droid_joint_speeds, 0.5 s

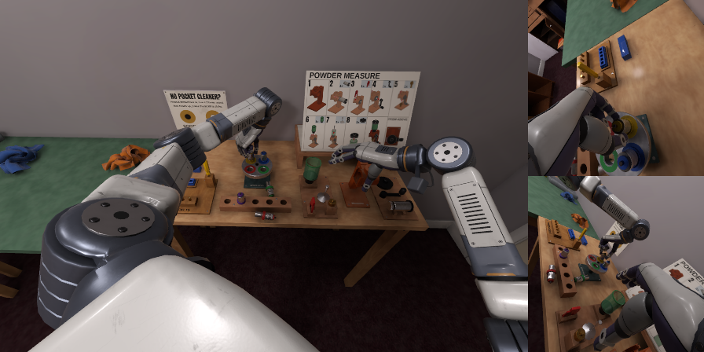R joints 58 1 -46 68 82 -69 -47, 578 149 1055, -1 34 -94, -1 94 34, 96, tips 15 -12 123, 21 106 124, 4 106 125, -13 107 122, -28 104 102. L joints 55 49 -46 62 50 -115 148, 546 515 944, 17 -10 -98, 83 -53 20, 13, tips 15 -29 125, 15 -69 126, 7 -44 74, -10 -40 66, -22 -39 60. Torso joints 773. Base. Head 42 47. Camera 110 53 1484, 51 46 -73, 67 -74 0

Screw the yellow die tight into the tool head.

[0.00, 0.00, 0.00, -0.01, 0.00, 0.00, 0.00, 0.00, 0.000, 0.000, 0.000, 0.000, 0.000, 0.000, 0.000, 0.000, 0.000, 0.000, 0.000, 0.000, 0.000, 0.000, 0.000, -0.11, 0.37, -0.25, 0.60, -0.06, 0.60, -1.35, 1.00, 0.002, -0.037, -0.012, 0.004, 0.035, -0.010, 0.000, 0.000, -0.011, 0.001, 0.001, -0.010, 0.003, -0.002, -0.009, 0.000, 0.000, 0.000, 0.000, 0.00, 0.00]
